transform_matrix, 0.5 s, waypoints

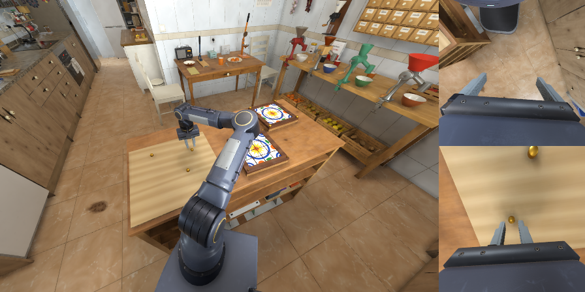R 260 -613 56, -1 1 -100, 85 52 0, 28. L 406 183 323, 0 0 -100, 0 100 0, 110. Base. Head -79 47. Camera -13 -80 666, 13 -67 -73, -98 -20 0
right matrix: -0.522 0.853 -0.006 0.260 0.853 0.522 0.007 -0.613 0.009 -0.001 -1.000 0.056; gripper: 0.028
left matrix: -1.000 0.000 -0.002 0.406 0.000 1.000 0.001 0.183 0.002 0.001 -1.000 0.323; gripper: 0.110
base: 0.000 0.000 0.000
head: -1.373 0.820

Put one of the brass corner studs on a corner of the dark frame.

right matrix: -0.522 0.853 0.004 0.260 0.853 0.522 0.002 -0.615 -0.001 0.004 -1.000 0.023
left matrix: -1.000 0.000 -0.001 0.406 0.000 1.000 0.000 0.183 0.001 0.000 -1.000 0.323
